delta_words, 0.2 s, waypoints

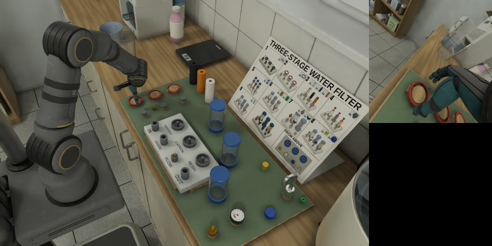R -199 769 888, 0 100 0, -30 0 95, 68, tips 13 -1 104, 18 80 105, 3 80 105. Base. Camera 822, 0 72 69, 100 1 0

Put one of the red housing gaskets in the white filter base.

R left 1 down 19 near 3 close 1t500500500m500500500 B501499500
